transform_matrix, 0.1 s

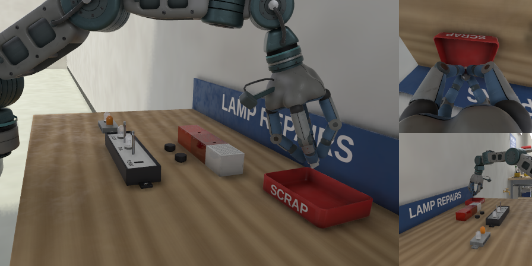R 745 -350 946, 34 -17 -93, 60 79 7, 14, tips 0 -16 157, 17 0 158, 0 17 156, -16 0 158. Base. Camera 340 -815 1130, 36 90 -27, 93 -36 5
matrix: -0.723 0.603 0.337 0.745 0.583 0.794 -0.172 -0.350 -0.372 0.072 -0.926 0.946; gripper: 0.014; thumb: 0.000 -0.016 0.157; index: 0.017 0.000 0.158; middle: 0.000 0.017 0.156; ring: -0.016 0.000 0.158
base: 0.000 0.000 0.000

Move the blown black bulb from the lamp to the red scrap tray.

matrix: -0.722 0.604 0.338 0.748 0.584 0.794 -0.172 -0.351 -0.372 0.073 -0.925 0.939; gripper: 0.000; thumb: 0.000 0.000 0.149; index: -0.008 0.000 0.143; middle: 0.000 -0.005 0.144; ring: 0.009 -0.001 0.143
